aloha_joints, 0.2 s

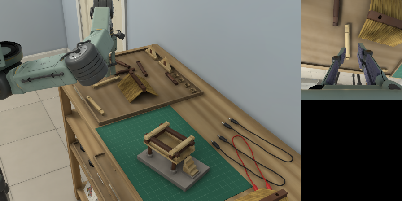R joints 60 111 -74 122 -64 92 55, 599 42 77, 0 -1 -100, 19 -98 1, 32. Torso joints 591. Base. Camera 159 -1139 779, 39 73 -56, 88 -47 1
[1.043, 1.933, -1.284, 2.128, -1.115, 1.614, 0.961, 0.27, 0.591, 0.000, 0.000, 0.000]

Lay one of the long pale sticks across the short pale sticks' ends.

[1.007, 1.930, -1.317, 2.140, -1.134, 1.584, 1.002, 0.27, 0.591, 0.000, 0.000, 0.000]
